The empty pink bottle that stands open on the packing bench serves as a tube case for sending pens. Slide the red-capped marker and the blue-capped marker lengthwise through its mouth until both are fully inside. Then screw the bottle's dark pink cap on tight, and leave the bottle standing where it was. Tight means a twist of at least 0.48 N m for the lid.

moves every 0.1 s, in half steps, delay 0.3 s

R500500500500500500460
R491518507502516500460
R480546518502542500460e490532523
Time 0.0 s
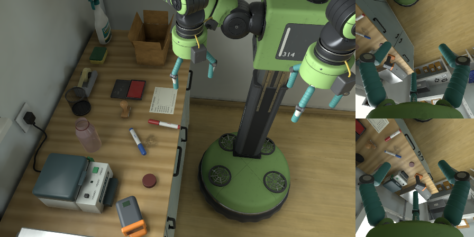C553 R503638389500600500599500488102e472600449 L568625353500600500599500488102e634586368

R467572531504566500469e489542543
R462586536504580500500e494540556
R460592538504584500500e511506568
R457602542506594501500e526476573
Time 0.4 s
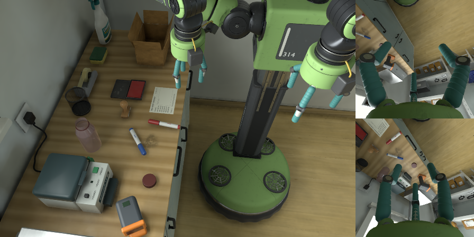C553 R502642390500600501597500475062e471602449 L568625352500600500599500488102e634586368

R451614547508606503500e537456570
R446624553508616503500
R444630554508622505500
R442632554507622507500
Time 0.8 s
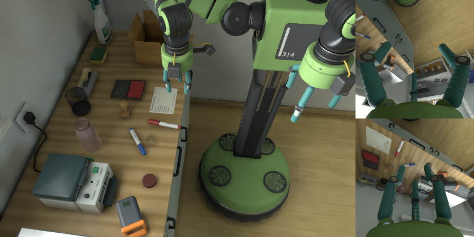C553 R495658396501600503574502433047e472605459 L568625353500600500599500488102e634586368

R442634554509624507500
R444634554509622509500
R446636553509624511500
R448636551511622513500
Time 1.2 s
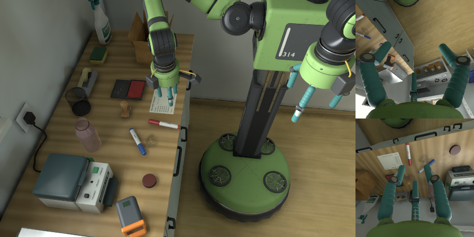C553 R486679405502600507516507402047e476599466 L568625353500600500599500488102e634586368

R449638549511622513500
R449638547511622513500
R453640545510622515500
R464618534508602515500
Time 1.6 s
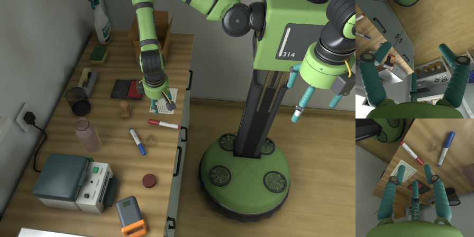C553 R477701413503599511449511415047e475600463 L568625353500600500599500488102e634586368

R478584522507572511500
R489546509503540506500
R498520504502518504500
hold
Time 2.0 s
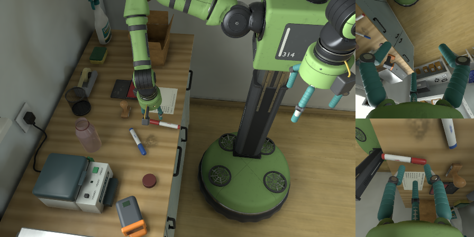C553 R470722419504599514408510462047e469610456 L568625353500600500599500488102e634586368

hold
hold
hold
R500526502
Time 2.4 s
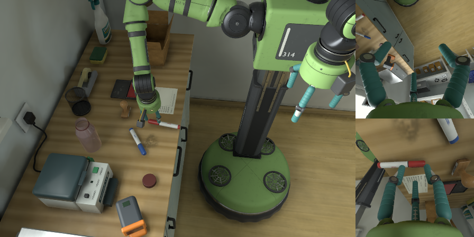C553 R470726420504599515404508474047e468614455 L568625353500600500599500488102e634586368

R502548502
R502562504
R502558502
R500546502
R502532500
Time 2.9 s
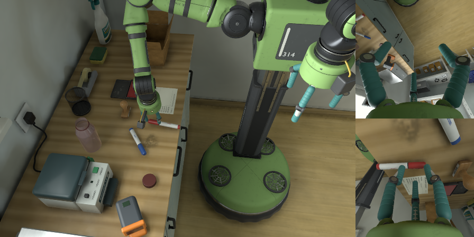C553 R470729420504599515404508473047e467616454 L568625353500600500599500488102e634586368

R500518500
hold
hold
R500502500500500500466
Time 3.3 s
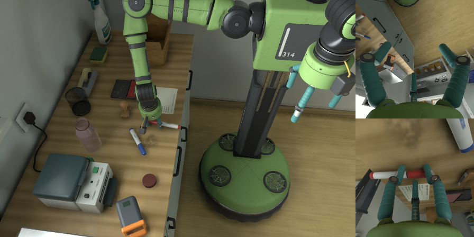C553 R470737421504599515404508473047e466623451 L568625352500600500599500488102e634586368

hold
hold
hold
hold
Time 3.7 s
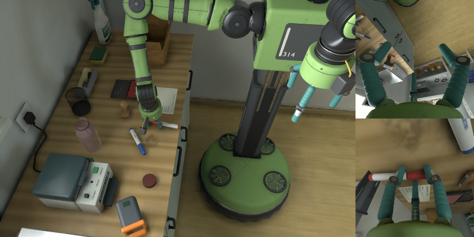C553 R470738421504599515404508474045e466623451 L568625353500600500599500488102e634586368

hold
R485476504
R473448507498498502500
R463416504483486508500
R464398500466470515500e537386550
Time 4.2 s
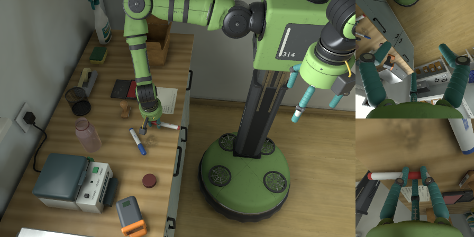C553 R470738421504599515404508474029e466623451 L568625353500600500599500488102e634586368

R462384496453458523500e555372566
R459378492449450529500
R453376487448448535500
R448376482450448539500
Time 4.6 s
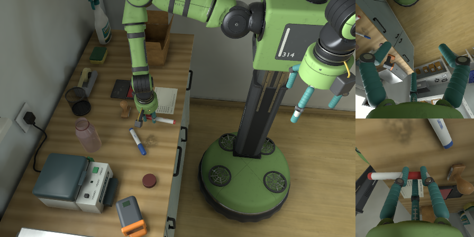C553 R465727421499600508406502467029e469612455 L568625352500600500599500488102e634586368

R442380480451450543500
R436382475453452547500
R431384473454454551500
R425388470456456556500
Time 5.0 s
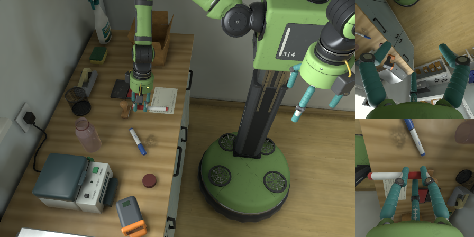C553 R457707419483596477421473445029e480593467 L568625353500600500599500488102e634586368

R419392467457458560500
R413398463459462562500
R408404458459466564500
R404410456461470568500
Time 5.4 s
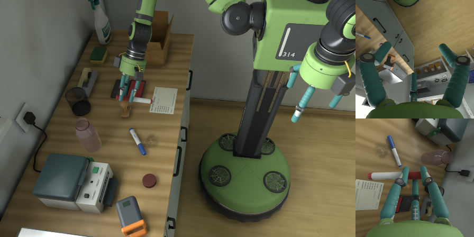C553 R446688415469579447449439439029e491591482 L568625353500600500599500488102e634586368

R399420451462474570500
R395436449462478572500e470654521
R399472449464484571500e456666493
R409508452467488569500e451668467
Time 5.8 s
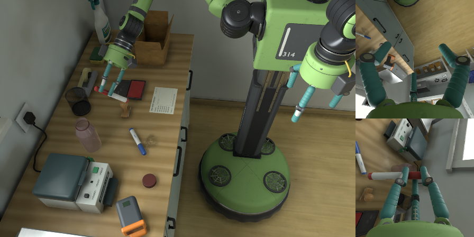C553 R432672408459551424487415449029e494604495 L568625353500600500599500488102e634586368

R434528463472494557500e464644462
R462532476482498540500
R485522488490500523500
hold
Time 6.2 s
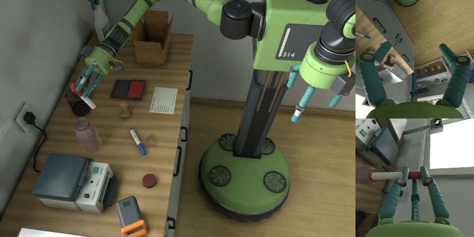C553 R416666401455517412527409468029e488630496 L568625353500600500599500488102e634587368

R502504500
hold
hold
hold
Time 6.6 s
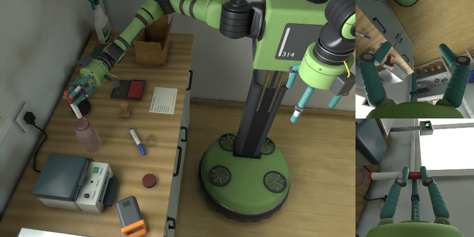C553 R411670398454501411544413476029e485643492 L568625352500600500599500488102e634586368

hold
R496512498498500504500
R494528495493500507500
R495544493
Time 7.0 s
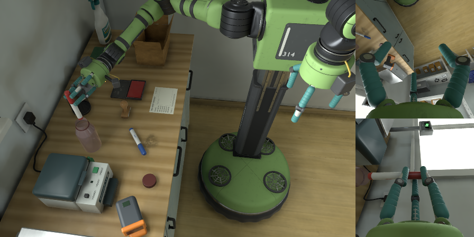C553 R411670398454501411544414476029e485643492 L568625352500600500599500488102e634586368

R494554495
R496562496
R497568494
R499572492
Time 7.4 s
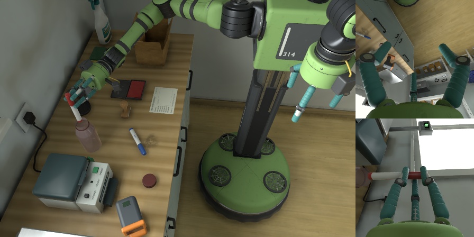C553 R410673397454497411547414479029e485647490 L568625353500600500599500488102e634586368

R499572492
R497564494
R496552496500500500513
R498532496
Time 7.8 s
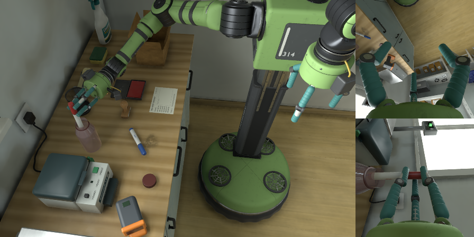C553 R410684396454496411547414479029e484653486 L568625353500600500599500488102e634586368

hold
hold
hold
hold
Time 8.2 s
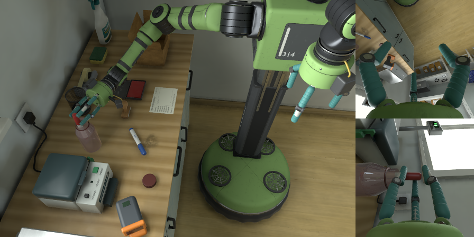C553 R409693396454496411547414480042e483658482 L568625352500600500599500488102e634586368

hold
hold
hold
hold
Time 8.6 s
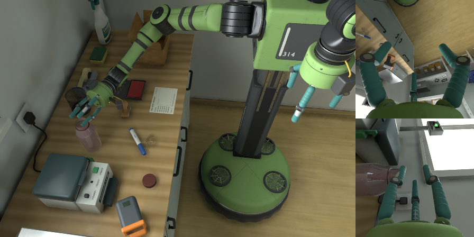C553 R409693395454496411547414479043e483658482 L568625353500600500599500488102e634586368

R514492499508500485500
R532486497517502470505
R557488494525504450500e514428556
R575496492532506441500e515420552
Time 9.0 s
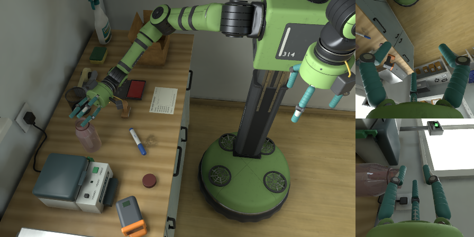C553 R409693395454496411547414479043e483658482 L568625353500600500599500488102e634586368

R585510491535508435500e514426542
R588522489537512434500
R585534491537516434500
R585542491539520436500
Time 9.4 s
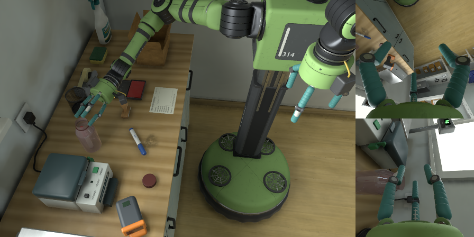C553 R416692395454517413527409468047e484649489 L568625353500600500599500488102e634586368

R583548493539524436500
R583550495541526438500
R579552496542530442500
R577556496544532444500e457494447
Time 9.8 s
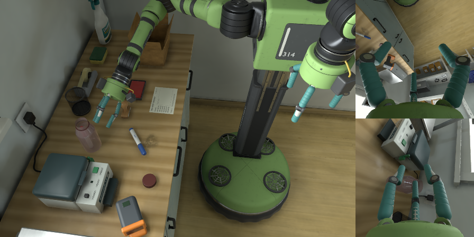C553 R430696393460550423490414450047e485641492 L568625353500600500599500488102e634586368

R573560496546536447500e451494434
R569564497548538449500e446494420
R564566499549540453500
R560570500551542457500
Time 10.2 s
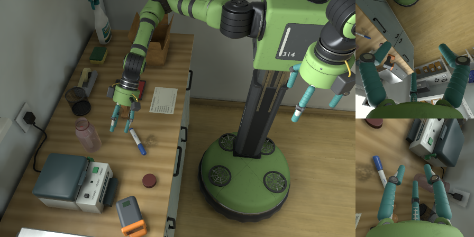C553 R443705392471577443455437437047e481640488 L568625353500600500599500488102e634586368

R552574502552544461500
R542574502552542465500
R526560503541534474500
R514540503528522483500
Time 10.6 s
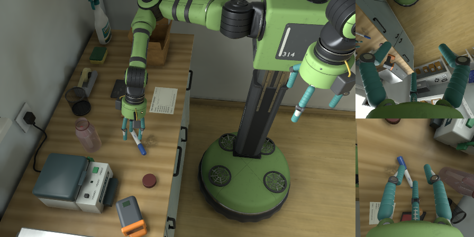C553 R454715391485595471428470438047e472639473 L568625353500600500599500488102e634586368

R506520503515512492500
hold
hold
hold
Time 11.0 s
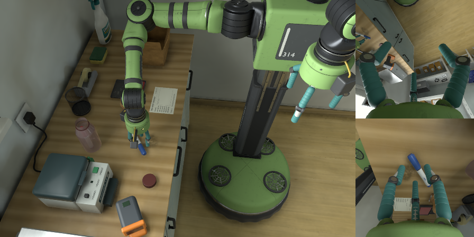C553 R459726392498600497413497450048e466636455 L568625352500600500599500488102e634586368

hold
hold
R500522500
R500542500
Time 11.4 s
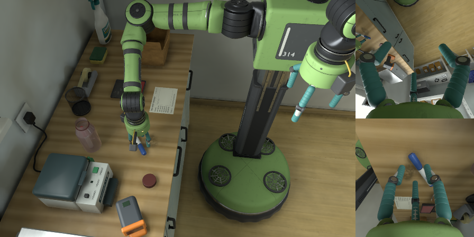C553 R460727392500600500412500452048e466636453 L568625353500600500599500488102e634586368

R500554500
R500552498
R500542500
R500530500
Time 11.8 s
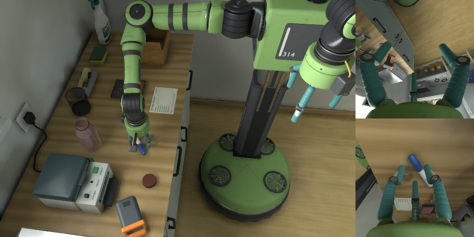C553 R459730392500600500412500452047e466635451 L568625353500600500599500488102e634586368

R500518500
R500508500
hold
R500500500500500500465
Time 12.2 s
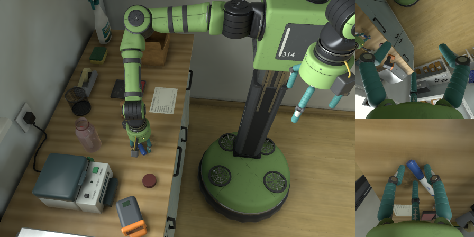C553 R460737392500600500412500452048e465635446 L568625352500600500599500488102e634586368

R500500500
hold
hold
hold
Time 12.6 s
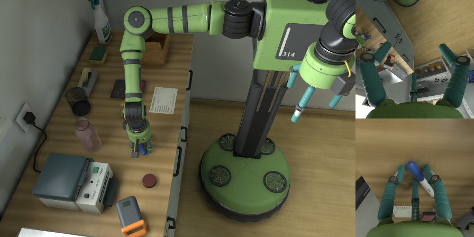C553 R460738392500600500412500452045e465635445 L568625353500600500599500488102e634586368

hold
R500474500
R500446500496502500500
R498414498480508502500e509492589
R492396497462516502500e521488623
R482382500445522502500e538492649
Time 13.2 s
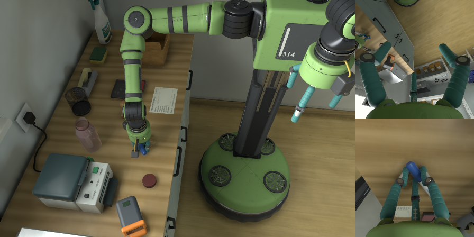C553 R460738392500600500412500452029e465635445 L568625352500600500599500488102e634586368

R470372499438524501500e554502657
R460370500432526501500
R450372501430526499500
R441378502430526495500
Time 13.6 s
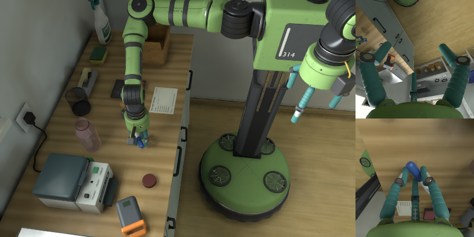C553 R459723391498599484409492458031e468634462 L568625352500600500599500488102e634586368

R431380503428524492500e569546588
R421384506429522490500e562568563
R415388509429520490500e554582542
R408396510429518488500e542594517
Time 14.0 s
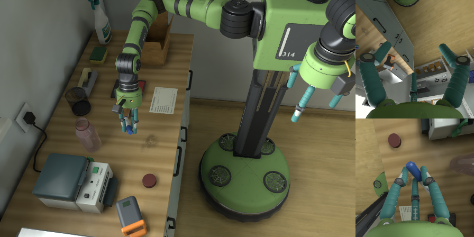C553 R451702391494586449405480477031e478636484 L568625353500600500599500488102e634586368

R402402512427516486500
R396410513427514484500
R390420514427512484500
R384440516427510482500
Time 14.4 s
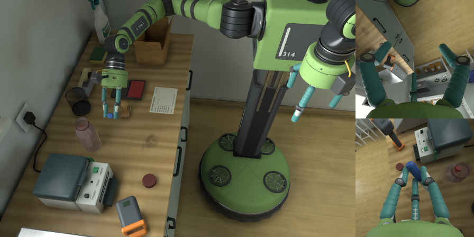C553 R438683393491561421402480497029e487648493 L568625353500600500599500488102e634586368

R386462516431508483500
R414486513445504486500
R447506508463504492500
R477510504480502496500
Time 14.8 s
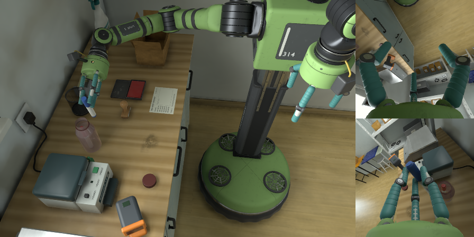C553 R421670395489526404401491509029e487663485 L568625353500600500599500488102e634586368

R494508501
hold
hold
hold
